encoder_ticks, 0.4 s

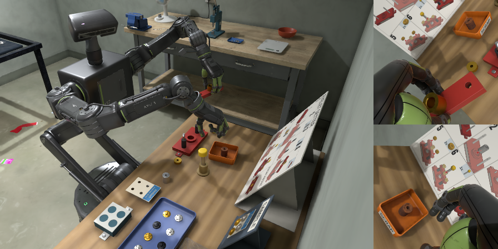R joints 103 22 -79 63 89 -72 8, 628 -70 139, 0 0 -100, 82 57 0, 42, tips 15 18 124, 24 75 125, 6 75 125, -10 40 66, -22 39 59. L joints 135 55 -113 109 97 -64 35, 483 209 142, 0 1 -100, -94 33 0, 26, tips 17 -26 124, 24 -67 125, 6 -67 125, -10 -43 56, -22 -42 51. Torso joints 229. Base. Camera 970 -806 761, -42 70 -59, 86 51 0
3218,2294,1148,2766,3056,1224,2140,42,15,18,124,24,75,125,6,75,125,-10,40,66,-22,39,59,3580,2670,757,3288,3150,1316,2445,26,17,-26,124,24,-67,125,6,-67,125,-10,-43,56,-22,-42,51,229,0,0,2048

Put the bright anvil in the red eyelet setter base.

3210,2492,1167,2962,3087,1196,2141,42,15,18,124,24,75,125,6,75,125,-10,41,66,-21,39,60,3580,2671,758,3287,3151,1315,2444,11,19,-56,113,22,-54,121,6,-52,119,-10,-43,56,-22,-42,51,230,0,0,2048
